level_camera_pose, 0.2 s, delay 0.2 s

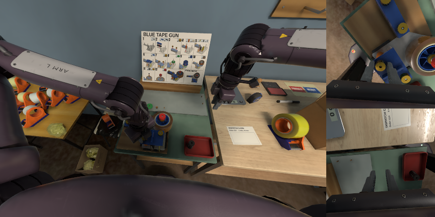R 248 404 331, 1 100 0, -10 0 -100, 25. L -86 475 194, 0 100 0, 72 0 70, 31. Base. Head 6 53. Camera 1437, 0 80 60, 100 0 0
R562601333501600500490500400025 L479619299500600500572500570031 B500500500 E500500

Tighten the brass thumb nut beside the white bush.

L478619298500600500484500599031 E501500
